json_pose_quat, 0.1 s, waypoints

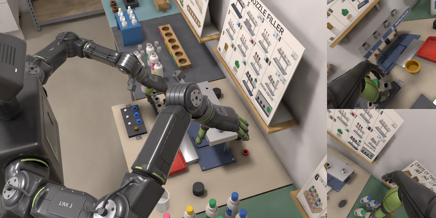R 554 -202 394, 0 0 -100, 100 0 0, 96, tips 15 -12 123, 21 106 124, 4 106 125, -13 107 122, -28 104 102. L 484 239 110, 0 0 -100, -97 26 0, 38, tips 15 -21 125, 24 -74 125, 6 -73 125, -10 -40 66, -22 -39 60. Base. Camera 287 -735 1151, 15 66 -74, 96 -27 -5
{"right": {"position": [0.554, -0.202, 0.394], "rotation": [0.000, -0.707, -0.707, 0.001], "gripper": 0.096, "thumb": [0.015, -0.012, 0.123], "index": [0.021, 0.106, 0.124], "middle": [0.004, 0.106, 0.125], "ring": [-0.013, 0.107, 0.122], "little": [-0.028, 0.104, 0.102]}, "left": {"position": [0.484, 0.239, 0.110], "rotation": [0.000, -0.609, 0.793, 0.001], "gripper": 0.038, "thumb": [0.015, -0.021, 0.125], "index": [0.024, -0.074, 0.125], "middle": [0.006, -0.073, 0.125], "ring": [-0.010, -0.040, 0.066], "little": [-0.022, -0.039, 0.060]}, "base": [0.000, 0.000, 0.000]}

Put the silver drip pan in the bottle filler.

{"right": {"rotation": [0.000, -0.707, -0.707, 0.000]}, "left": {"position": [0.484, 0.238, 0.111], "rotation": [0.006, -0.609, 0.793, 0.006], "gripper": 0.037, "index": [0.023, -0.074, 0.125], "ring": [-0.010, -0.041, 0.065], "little": [-0.021, -0.039, 0.060]}, "base": [0.000, 0.001, 0.000]}
